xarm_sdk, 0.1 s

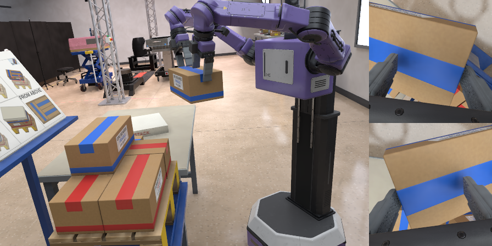R 559 -68 404, 3 35 -94, 9 93 35, 94. L 577 107 404, -4 -35 -94, 10 93 -35, 94. Base. Camera 1054 1036 565, -37 -87 -32, -90 42 -9
right.set_servo_cartesian([558.9, -67.5, 404.4, 159.6, -0.1, 174.3])
right.set_gripper_position(850)
left.set_servo_cartesian([576.9, 107.5, 404.4, -159.5, -0.1, 174.2])
left.set_gripper_position(850)
base.move(0.0, 0.0, 0.0)

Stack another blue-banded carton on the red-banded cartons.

right.set_servo_cartesian([555.3, -57.3, 408.7, 157.3, 0.2, 174.5])
left.set_servo_cartesian([571.1, 98.0, 408.2, -157.1, -0.1, 173.7])
base.move(14.4, 0.0, -0.3)
